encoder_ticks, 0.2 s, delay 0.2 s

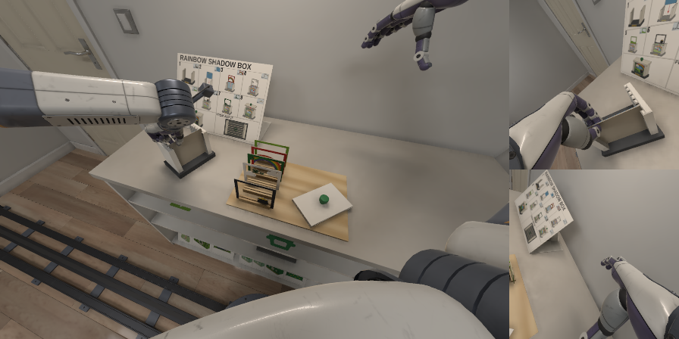R joints 126 75 -82 96 90 -97 21, 480 -440 347, 0 0 -100, 100 0 0, 96, tips 15 -37 106, 21 130 107, 4 130 108, -12 131 104, -31 125 84. L joints 116 22 -114 104 69 -89 122, 592 102 132, 17 1 -98, -76 -64 -14, 0, tips 16 -44 122, 22 -56 124, 5 -59 125, -10 -40 66, -22 -39 59. Torso joints 582. Base. Camera 126 -20 472, 64 -18 -75, -26 -96 0
3484,2902,1110,3139,3076,948,2285,96,15,-37,106,21,130,107,4,130,108,-12,131,104,-31,125,84,3372,2296,752,3226,2829,1039,3441,0,16,-44,122,22,-56,124,5,-59,125,-10,-40,66,-22,-39,59,582,0,0,2048

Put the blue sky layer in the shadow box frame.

3484,2903,1109,3138,3076,948,2285,96,15,-37,106,21,129,107,4,131,107,-13,131,104,-30,124,84,3362,2294,746,3229,2819,1043,3452,0,17,-50,119,21,-51,122,5,-57,125,-10,-40,65,-21,-39,59,582,0,0,2048
